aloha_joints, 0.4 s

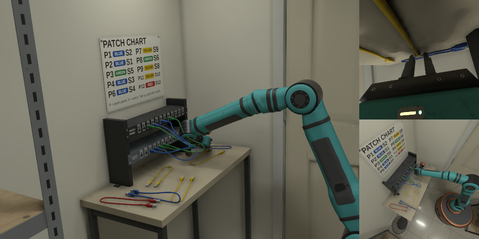R joints -5 18 96 -54 76 109, 819 -103 20, 7 -78 -62, 100 9 0, 23. Camera -175 1374 599, 60 -76 -23, -79 -61 -6
[-0.095, 0.307, 1.678, -0.943, 1.322, 1.909, 0.21]

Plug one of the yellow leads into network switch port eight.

[-0.093, 0.309, 1.684, -0.945, 1.315, 1.915, 0.21]
